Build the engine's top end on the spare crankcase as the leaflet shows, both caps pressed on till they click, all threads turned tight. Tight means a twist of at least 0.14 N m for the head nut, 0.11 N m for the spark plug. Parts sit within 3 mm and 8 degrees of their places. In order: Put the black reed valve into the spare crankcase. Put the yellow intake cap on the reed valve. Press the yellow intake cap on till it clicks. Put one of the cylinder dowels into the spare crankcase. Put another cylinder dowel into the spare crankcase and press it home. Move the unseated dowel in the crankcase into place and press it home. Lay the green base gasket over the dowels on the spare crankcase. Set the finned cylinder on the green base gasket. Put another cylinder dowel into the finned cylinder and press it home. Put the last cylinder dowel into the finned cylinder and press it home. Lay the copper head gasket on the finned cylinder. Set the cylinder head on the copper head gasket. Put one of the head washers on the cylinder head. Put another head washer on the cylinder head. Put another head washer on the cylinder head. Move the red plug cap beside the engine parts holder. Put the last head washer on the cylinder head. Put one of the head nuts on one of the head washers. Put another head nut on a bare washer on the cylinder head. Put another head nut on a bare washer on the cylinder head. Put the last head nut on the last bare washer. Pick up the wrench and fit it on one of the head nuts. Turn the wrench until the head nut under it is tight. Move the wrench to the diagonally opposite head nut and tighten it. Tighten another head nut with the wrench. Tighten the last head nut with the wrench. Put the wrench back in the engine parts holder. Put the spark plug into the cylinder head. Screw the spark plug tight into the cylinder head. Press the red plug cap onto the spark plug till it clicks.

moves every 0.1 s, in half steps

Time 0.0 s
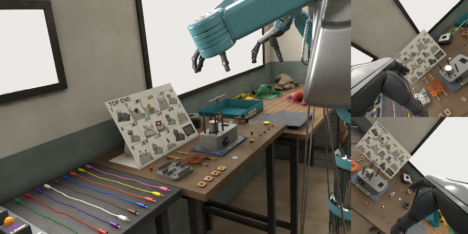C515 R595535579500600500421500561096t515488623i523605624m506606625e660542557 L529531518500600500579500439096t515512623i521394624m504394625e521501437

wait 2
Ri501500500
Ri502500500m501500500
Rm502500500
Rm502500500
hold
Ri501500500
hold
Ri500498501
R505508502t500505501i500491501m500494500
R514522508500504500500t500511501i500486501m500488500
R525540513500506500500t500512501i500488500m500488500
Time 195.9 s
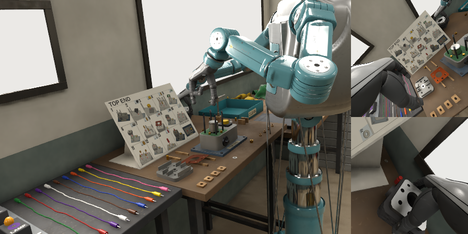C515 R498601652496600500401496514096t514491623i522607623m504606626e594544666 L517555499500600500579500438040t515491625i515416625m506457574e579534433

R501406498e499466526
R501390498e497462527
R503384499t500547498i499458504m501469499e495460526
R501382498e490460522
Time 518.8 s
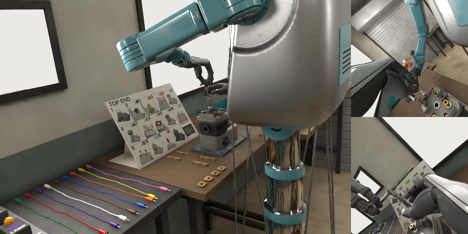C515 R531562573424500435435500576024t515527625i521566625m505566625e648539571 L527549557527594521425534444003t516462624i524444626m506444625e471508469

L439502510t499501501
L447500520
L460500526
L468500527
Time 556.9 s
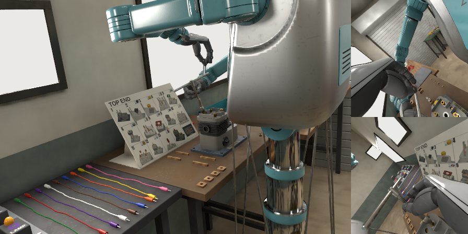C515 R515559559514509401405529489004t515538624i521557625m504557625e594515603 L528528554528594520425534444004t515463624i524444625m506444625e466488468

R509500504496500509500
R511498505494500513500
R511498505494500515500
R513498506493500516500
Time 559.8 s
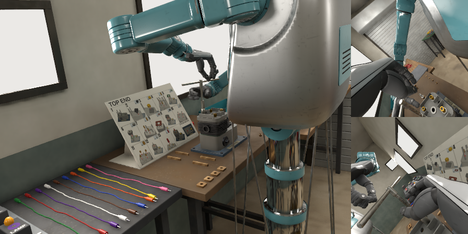C515 R521562562513500401401500487023t515528624i521566625m504566625e595525597 L529543550528594520425534444004t515463624i524444625m506444625e466496465

L495520498
L485524495
L476520494
L465514491
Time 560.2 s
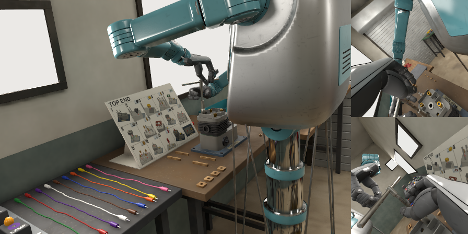C515 R521562562513500401401500487024t515528624i521566625m504566625e595525597 L527547550528594521425534444004t515463624i524444625m506444625e467499463

L452510490
L433504508
L421502531e506506511
L434500560
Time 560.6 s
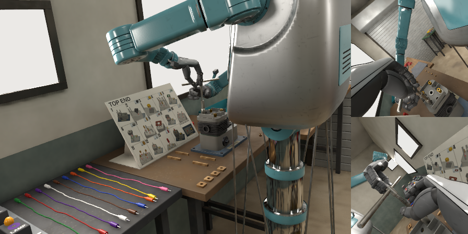C515 R521562562513500401401500487024t515528624i521566625m504566625e595525597 L514548551528594520425535444004t515463624i524444625m506444625e467502461

L462500581
L502502590
L535500583
L567500560m500500501e531492559
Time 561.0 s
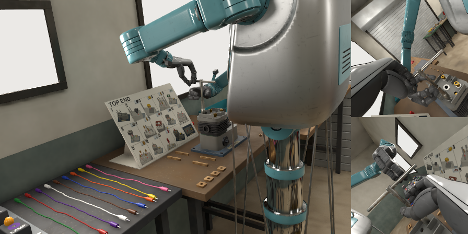C515 R521562562513500401401500487024t515528624i521566625m504566625e595525597 L512548568528594520425535444004t515463624i524444625m506444625e474504478

L586500529
L589500487
L577500453
L548500425
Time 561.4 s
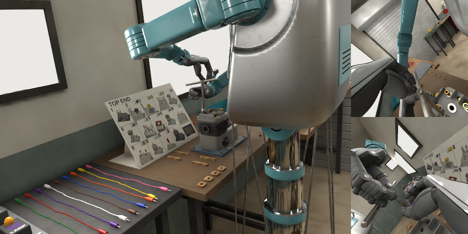C515 R521562562513500401401500487024t515528624i521566625m504566625e595525597 L528549569527594520425534444003t515463624i524444625m506444626e475501480

L515500411e460480432
L478500411t501501500e460484421
L445498427
L419502460
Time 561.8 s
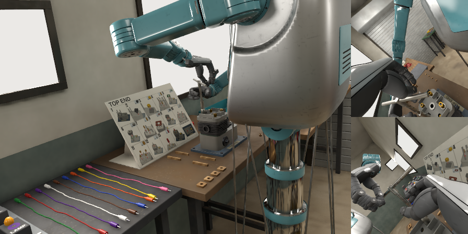C515 R521562562513500401401500487024t515528624i521566625m504566625e595525597 L526548551527594521425534444003t515462624i524444625m506444626e467499465

L410502495
L418502536
L438500567e519506552
L471500586m500500499e529498578
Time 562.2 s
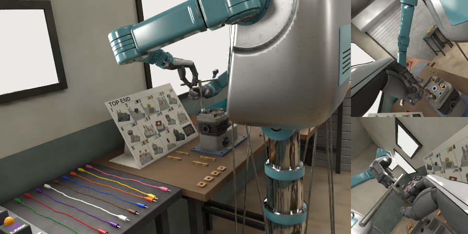C515 R521562562513500401401500487024t515528624i521566625m504566625e595525597 L510549556528594520425535444004t515463624i524444625m506444626e468502465

L505500592
L546500579
L574500555
L589500515
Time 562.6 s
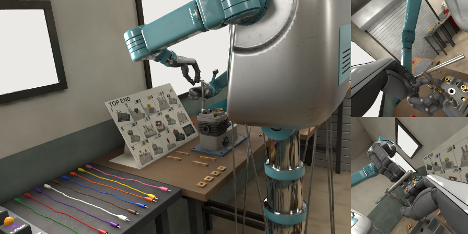C515 R521562562513500401401500487024t515528624i521566625m504566625e595525597 L517549572528594520425534444004t515463624i524444625m506444625e476503481

L588500480e494482499
L569500443
L542500420
L505500410
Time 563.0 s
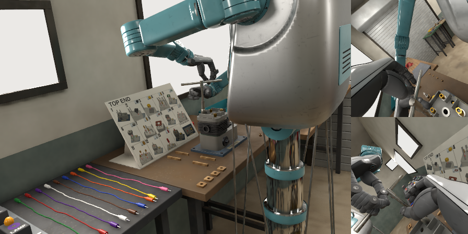C515 R521562562513500401401500487024t515528624i521566625m504566625e595525597 L532548562527594521425534444004t514463624i524444625m506444625e472499476

L470502415
L436500437e472504424
L416502467e483508444
L412502507
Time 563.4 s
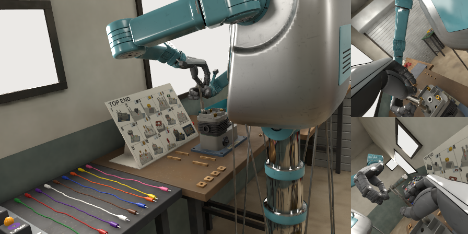C515 R521562562513500401401500487024t515528624i521566625m504566625e595525597 L523548549527594521425534444004t515463624i524444625m506444625e466499461

L420500543
L448500573
L478500589
L518500589e539498585
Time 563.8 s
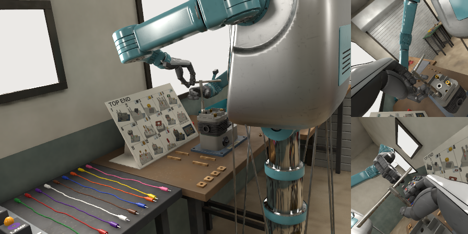C515 R521562562513500401401500487024t515528624i521566625m504566625e595525597 L509549562528594520425535444004t515463624i524444625m506444625e470503471

L552500575e539492576
L579500544
L590500509
L584500469
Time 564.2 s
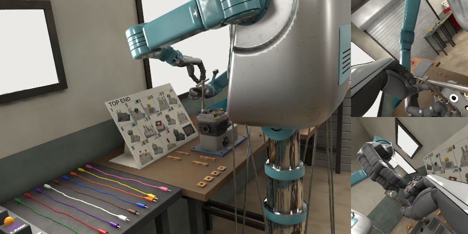C515 R521562562513500401401500487024t515528624i521566625m504566625e595525597 L523549572528594520425534444004t515463624i524444625m506444625e476501482

L567500438e473478466
L533500416
L497500409
L459500420
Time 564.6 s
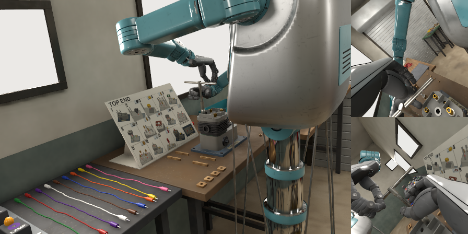C515 R521562562513500401401500487024t515528624i521566625m504566625e595525597 L531549556527594521425534444004t515463624i524444625m506444625e469497471

L430500441e474506425
L413502479e488512453
L412502516e500516489
L426502553e514516532
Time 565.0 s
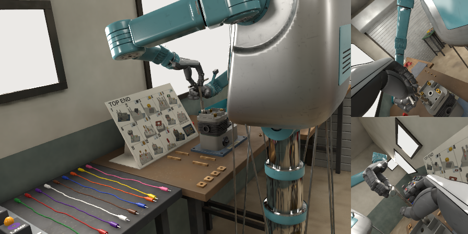C515 R521562562513500401401500487024t515528624i521566625m504566625e595525597 L517549549528594521425535444004t515463624i524444625m506444625e466500461

L453500577e525510566
L491500590
L527500588
L560500566
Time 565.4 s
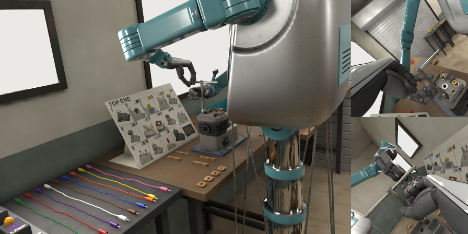C515 R521562562513500401401500487024t515528624i521566625m504566625e595525597 L511549567528594520425535444004t515463624i524444625m506444625e473502477

L582500536
L589500498e503484512
L582498462
L557500431
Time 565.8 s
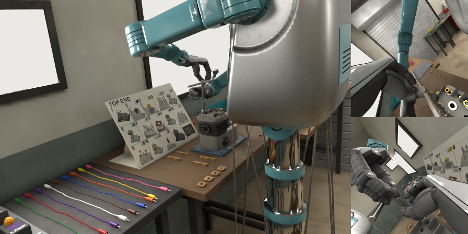C515 R521562562513500401401500487024t515528624i521566625m504566625e595525597 L528549569527594520425534444004t515463624i524444625m506444625e475499481

L527500414
L487502411e461486426
L452500422e465492421
L425500452
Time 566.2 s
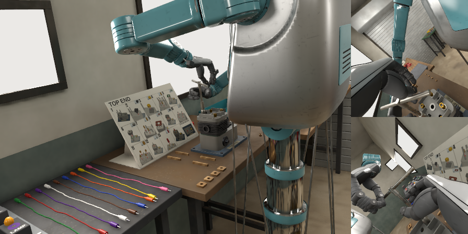C515 R521562562513500401401500487024t515528624i521566625m504566625e595525597 L527549551527594521425534444004t515463624i524444625m506444625e467496466

L411502485
L412502516
L423500536
L444500552
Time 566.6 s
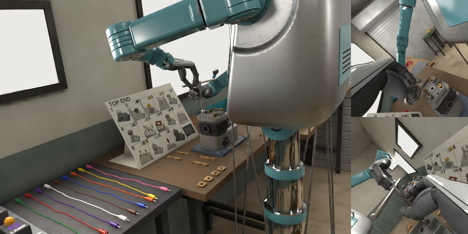C515 R521562562513500401401500487024t515528624i521566625m504566625e595525597 L510549552528594521425535444004t515463624i524444625m506443625e467500462

L462500557e520500555
L479500558
L491500555
L505502548m500500501
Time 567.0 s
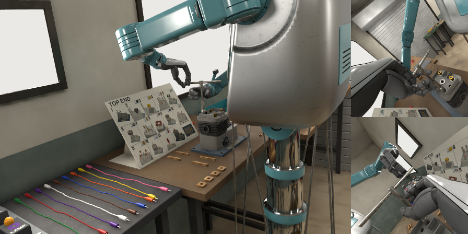C515 R521562562513500401401500487024t515528624i521566625m504566625e595525597 L505549564528594520425535444004t515463624i524444625m506444625e471501474

L511502540m500499501
L511500529
L511500520
hold
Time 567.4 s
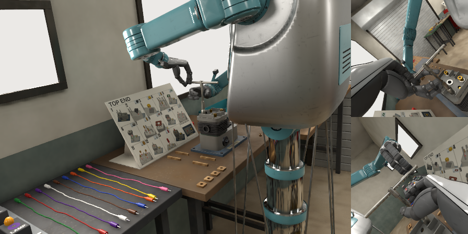C515 R521562562513500401401500487024t515528624i521566625m504566625e595525597 L506549570528594520425534444003t515463624i524444625m506446624e475501480

L505502504m500496502
hold
Lm501495502
hold
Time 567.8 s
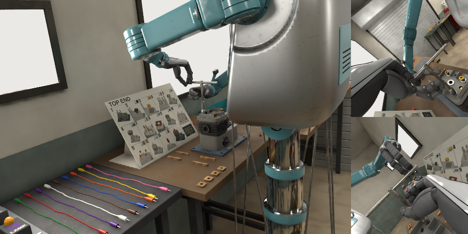C515 R521562562513500401401500487024t515528624i521566625m504566625e595525597 L507549571528594521425534444003t515463624i524444625m506446625e475502480

L507502505m501495502
L512502512m500495502
L517502516
L519502517m500495502
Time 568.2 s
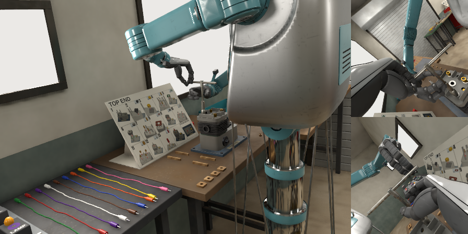C515 R521562562513500401401500487024t515528624i521566625m504566625e595525597 L508549572528594521425534444003t515463624i524444625m507445625e476502482

L518502514m500495502
hold
Li500498501m500495502
hold
Li500497501
L502500501
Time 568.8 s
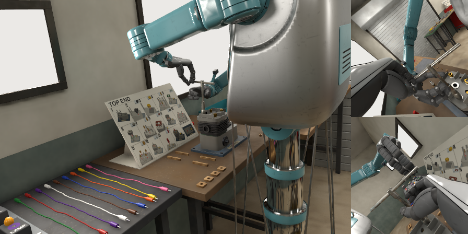C515 R521562562513500401401500487024t515528624i521566625m504566625e595525597 L510549574528594521425534444003t515463624i523445625m506444625e477502483

L494494493
L486484487i501497501m500495502
L487468485i501499500e482474486
L494454489i500501500m500502499
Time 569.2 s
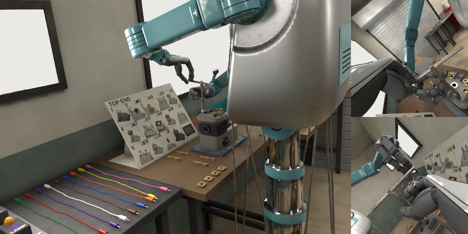C515 R521562562513500401401500487024t515528624i521566625m504566625e595525597 L508545572528594521425534444007t515463624i524442626m506439627e475499481

L513450481m500504498
L530454472
L548458456m500502499
L561460446m500501500e473462457
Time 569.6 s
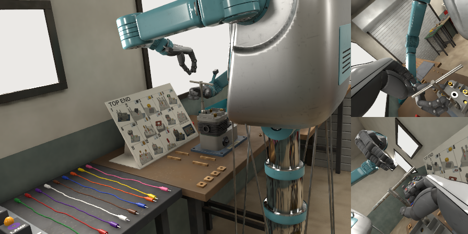C515 R521562562513500401401500487024t515528624i521566625m504566625e595525597 L514536566527594521425534444005t515463624i524444626m506443625e470493475

L564462443e477456459
L559466450
L546474461
L531484474
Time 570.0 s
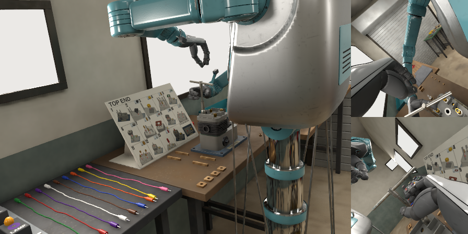C515 R521562562513500401401500487024t515528624i521566625m504566625e595525597 L526529556527594521425534444004t515463624i524444626m506443625e467485469

L515492487
hold
hold
hold
Rt500505500i500495500m500496500
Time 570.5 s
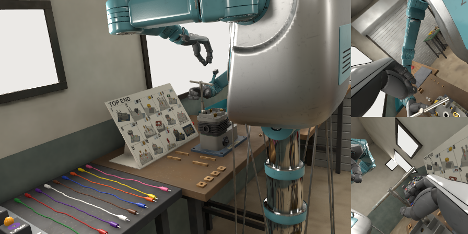C515 R521562562513500401401500487024t515528624i521566625m504566625e595525597 L527528554528594521425534444004t515463624i524444626m506443625e466484468

hold
Rt500505500i500495500m500496500
Rt500504500i500495500m500496500
Rt500504500i500495500m500496500
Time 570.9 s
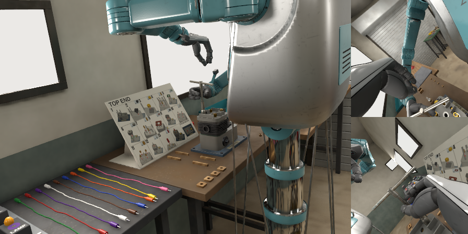C515 R521562562513500401401500487013t515533624i521560625m504561625e595525597 L527528554528594521425534444004t515463624i524444626m506443625e466484468

Rt500504500i500495500m500496500
Rt500502500i500499500m500499500
Rt500504499i500496499m500499500
Rt501511496i500492497m500497499
Rt502517493i500488495m500495497
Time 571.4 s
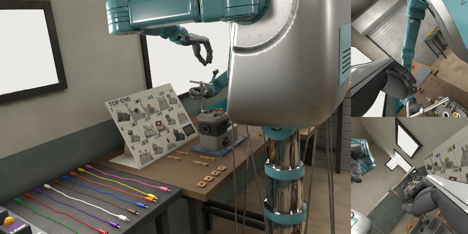C515 R521562562513500401401500487006t515536624i521557626m505558625e595525597 L527528554528594520425534444004t515463624i524444626m506443625e466484468

hold
Rt501516494i499488495m500495498
hold
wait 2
R500486500
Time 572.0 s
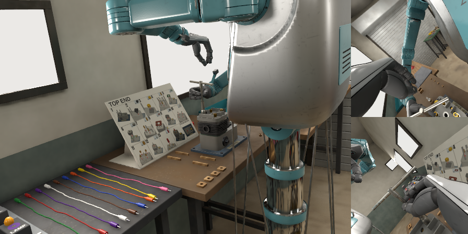C515 R521562562513500401401500487004t515538623i521556625m504557625e595525597 L527528554528594521425534444004t515463624i524444626m506443625e466484468

R500472500
R502464501
R504468502
R513480506497508492500
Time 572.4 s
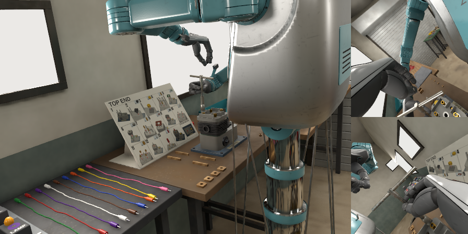C515 R521555562512500401401501488004t515538623i521556625m504557625e598522600 L527528554528594521425534444004t515463624i524444626m506443625e466484468

R525492509497516483500
R536502512495520476500
R542504514496522474500
R542506514494522473500
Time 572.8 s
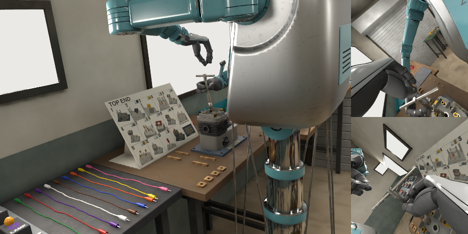C515 R528556565497496400402517502004t515538623i521556625m504557625e611518603 L528528554528594521425534444004t515463624i524444626m506443625e466484468

R540506513495522476500
R531508509496518481500
R521508507498512486500t503516495
R509506504
